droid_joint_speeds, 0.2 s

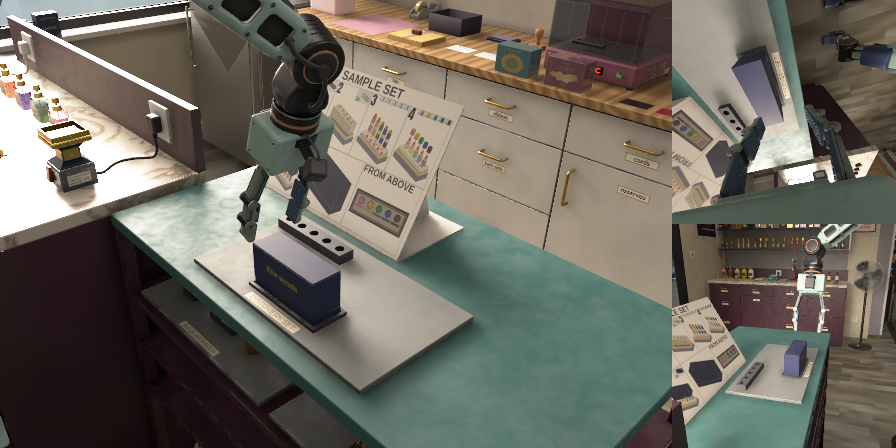R joints 25 29 24 102 10 54 -104, 510 37 181, -2 33 -94, -100 -7 0, 71. Torso joints 421. Camera 90 -673 645, 52 69 -50, 80 -60 1

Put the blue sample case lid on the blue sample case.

done
